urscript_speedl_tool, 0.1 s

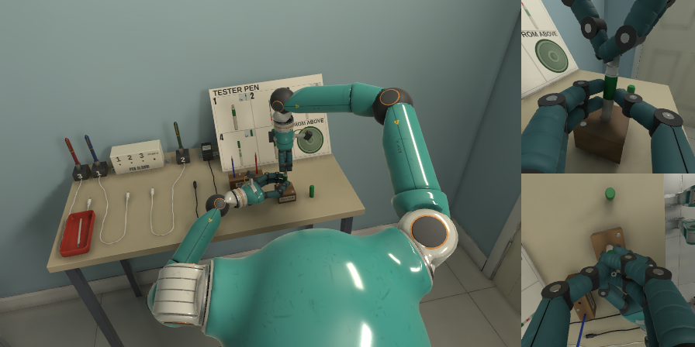R 35 736 952, 1 100 1, 1 1 -100, 0, tips 0 -7 145, 12 3 145, -12 5 145. L 28 792 946, 87 5 49, 50 0 -87, 8, tips 0 14 145, 12 -11 147, -12 -12 146. Base. Camera 863, -4 62 78, 100 6 0

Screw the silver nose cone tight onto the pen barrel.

speedl(in_tool([0.015, 0.005, 0.001, 0.00, 0.02, 2.04]), a=5) # right
rq_move(255) # right
set_thumb([0.000, 0.000, 0.000]) # right
set_index([0.000, 0.000, 0.000]) # right
set_middle([0.000, 0.000, 0.000]) # right
speedl(in_tool([0.000, 0.000, 0.000, 0.00, 0.00, 0.00]), a=5) # left
rq_move(255) # left
set_thumb([0.000, 0.000, 0.000]) # left
set_index([0.000, 0.000, 0.000]) # left
set_middle([0.000, 0.000, 0.000]) # left
set_base([0.000, 0.000, 0.00])
